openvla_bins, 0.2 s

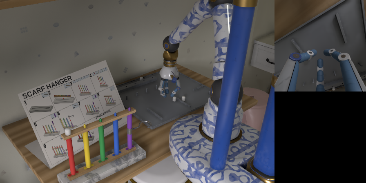R 149 9 1514, -1 88 48, -93 -18 32, 23, tips 0 -20 147, 17 10 147, -17 10 147. Base. Camera 834, 0 -87 -49

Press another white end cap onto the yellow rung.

146 125 154 128 132 131 42 128 128 128 128 128 128 128 128 128 128 128 128
